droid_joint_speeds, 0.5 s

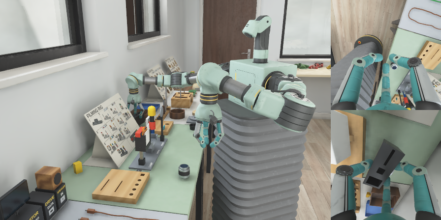R joints 61 58 -46 49 -152 116 173, 499 -620 85, 0 0 -100, 67 -74 0, 46, tips 0 -41 147, 23 15 145, -21 15 145. L joints 93 56 -75 117 -129 132 28, 424 278 255, 1 0 -100, 97 24 0, 18, tips 0 17 146, 15 -8 146, -15 -8 146. Torso joints 432. Base. Camera 842 1113 670, -29 -91 -30, -95 31 -2

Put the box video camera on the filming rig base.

[0.36, 0.14, -0.33, 0.40, 0.01, 0.40, -0.63, 0.78, 0.000, 0.000, 0.000, 0.004, -0.005, 0.000, -0.001, 0.001, 0.002, 0.00, 0.00, 0.00, 0.00, 0.00, 0.00, 0.00, 0.88, 0.000, 0.000, 0.000, 0.000, 0.000, 0.000, 0.000, 0.000, 0.000, 0.000, 0.000, 0.000, 0.000]
